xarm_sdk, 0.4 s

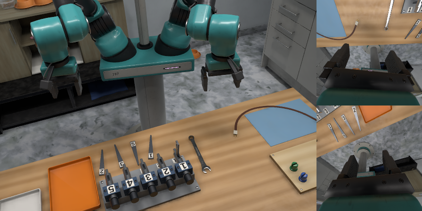R 660 -257 284, 1 0 -100, 1 -100 0, 64. L 654 229 239, 0 0 -100, 0 -100 0, 94. Camera 1420 -3 832, -76 2 -65, 9 99 -7
right.set_servo_cartesian([660.1, -256.6, 283.9, -179.9, -0.6, 0.8])
right.set_gripper_position(576)
left.set_servo_cartesian([654.0, 229.1, 239.0, 180.0, -0.1, -0.1])
left.set_gripper_position(850)

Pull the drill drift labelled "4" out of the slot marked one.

right.set_servo_cartesian([695.2, -169.2, 268.2, -179.9, -3.5, 4.2])
right.set_gripper_position(305)
left.set_servo_cartesian([626.5, 277.6, 239.3, 180.0, 0.0, 0.0])
